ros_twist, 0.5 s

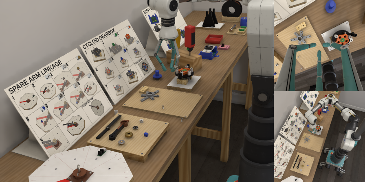R 442 -87 109, -1 0 -100, -82 -57 0, 27, tips 0 -20 200, 17 10 200, -17 10 200. Camera -207 1316 770, 46 -77 -44, -88 -48 -6

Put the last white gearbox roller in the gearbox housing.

twist: {linear: {x: 0.116, y: 0.253, z: -0.017}, angular: {x: -0.01, y: 0.00, z: 0.20}}
gripper: {position: 0.027}
thumb: {thumb_x: 0.000, thumb_y: 0.000, thumb_z: 0.000}
index: {index_x: 0.000, index_y: 0.000, index_z: 0.000}
middle: {middle_x: 0.000, middle_y: 0.000, middle_z: 0.000}
